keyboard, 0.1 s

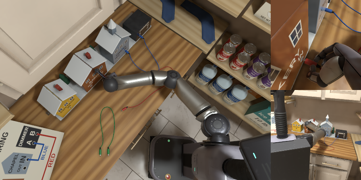R -126 959 395, -60 78 17, 67 37 65, 2, tips 15 28 90, 15 47 92, 5 37 53, -8 36 47. Base. Camera 989, 4 95 32, 100 -5 0

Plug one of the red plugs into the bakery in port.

> a1 w1 x2 index 0 -1 0
